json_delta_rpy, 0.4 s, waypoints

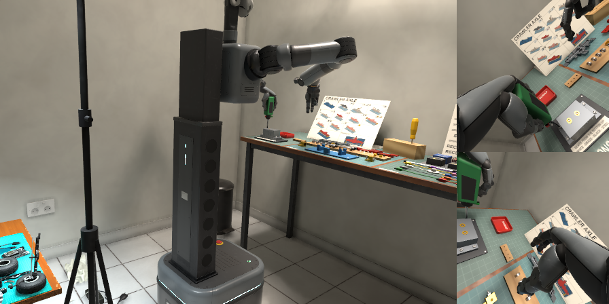R 583 -76 995, 0 1 -100, 87 49 1, 80, tips 17 -1 124, 28 96 125, 6 96 125, -13 41 66. L 536 173 980, 5 -1 -100, -98 18 -5, 36, tips 16 -18 123, 26 -70 124, 6 -70 125, -16 -87 121. Base. Camera -980 -1182 1135, 65 73 -21, 75 -66 5

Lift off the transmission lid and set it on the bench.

{"right": {"position": {"x": -8.1, "y": 21.8, "z": -11.4}, "rotation": {"roll": 0.0, "pitch": -0.1, "yaw": 0.0}, "thumb": {"thumb_x": -0.1, "thumb_y": 0.3, "thumb_z": 0.0}, "index": {"index_x": 0.2, "index_y": -0.9, "index_z": 0.4}, "middle": {"middle_x": 0.0, "middle_y": -1.2, "middle_z": 0.0}, "ring": {"ring_x": -0.1, "ring_y": 0.0, "ring_z": 0.1}}, "left": {"position": {"x": -0.9, "y": -0.3, "z": 7.0}, "rotation": {"roll": 0.1, "pitch": -0.6, "yaw": 0.1}, "grip": 0.22, "thumb": {"thumb_x": 6.0, "thumb_y": -37.0, "thumb_z": -11.9}, "index": {"index_x": -1.9, "index_y": 23.5, "index_z": -8.1}, "middle": {"middle_x": 0.0, "middle_y": 15.4, "middle_z": -5.6}, "ring": {"ring_x": 0.0, "ring_y": 0.2, "ring_z": 0.0}}}
